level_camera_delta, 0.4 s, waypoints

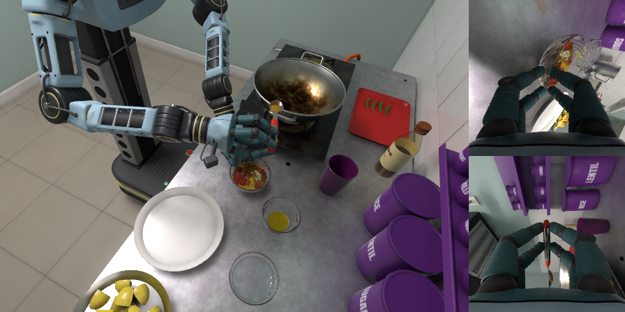R 103 409 365, 99 0 -16, 0 100 1, 4, tips 18 -10 131, 19 10 130, -19 11 130, -19 -10 131. L 52 620 471, 32 69 -65, 42 -72 -55, 1, tips 19 7 131, 19 -10 131, -19 -8 130, -19 10 131. Camera 668, 5 79 62, 100 -6 0

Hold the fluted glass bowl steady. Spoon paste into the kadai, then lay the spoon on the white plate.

R578483595483483502496t500517492i501474485m501471482r501526485 L500499500500500500499t500492496i499514494m500514493r500484492
